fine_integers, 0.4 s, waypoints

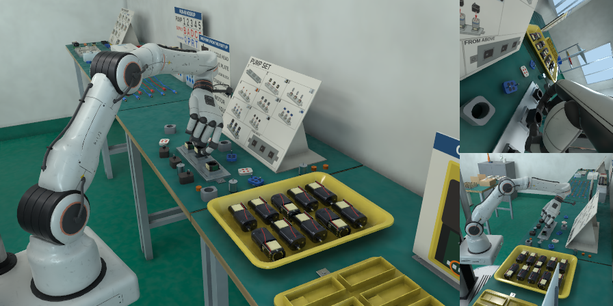R 551 135 40, -41 11 -91, -27 -96 1, 16, tips 24 40 154, 25 92 156, 9 64 89, -14 61 79, -31 59 72. Base. Camera -145 -846 585, 59 69 -42, 76 -65 -2
55137,13484,3970,-29891,4066,6662,1603,2432,4034,15401,2523,9166,15614,913,6369,8871,-1419,6082,7930,-3115,5913,7206,0,0,0

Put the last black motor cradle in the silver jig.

55141,13514,3645,-29891,4069,6665,50,2526,5192,15032,2714,7886,15098,912,6395,8951,-1440,6124,7899,-3056,5909,7206,-6,-52,0
